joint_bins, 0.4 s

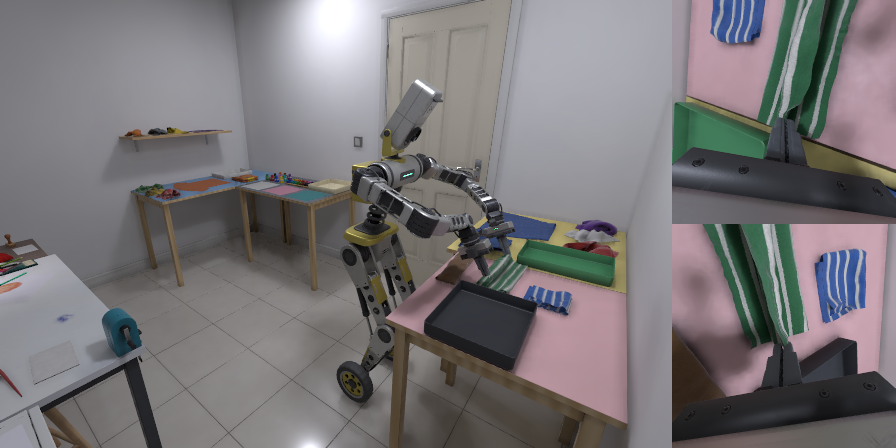R joints 74 17 -102 100 -140 77 5, 469 -9 824, 51 1 -86, 86 -2 51, 2. L joints 48 62 -70 111 50 -50 -41, 480 237 824, 50 -22 -84, -86 2 -51, 2. Torso joints 402. Base. Camera 762 -1213 1429, -61 71 -34, 76 65 -2

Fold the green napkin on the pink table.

118 126 119 129 108 127 141 0 113 130 125 131 101 142 142 0 128 128 128 128
